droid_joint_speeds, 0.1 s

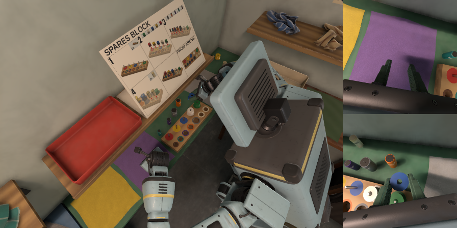R joints 120 48 -79 123 -122 76 57, 562 -150 88, 60 21 -77, 34 -94 1, 37. L joints 140 68 -100 122 73 -70 -126, 546 306 84, 50 -5 -86, -8 -100 1, 38. Torso joints 268. Base. Camera 235 456 969, 35 -41 -84, -82 -57 -6

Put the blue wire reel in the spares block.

[0.14, -0.46, 0.05, 0.10, 0.14, 0.53, 0.47, 0.76, 0.00, 0.00, 0.00, 0.00, 0.00, 0.00, 0.00, 0.65, 0.000, 0.000, 0.000, 0.00]
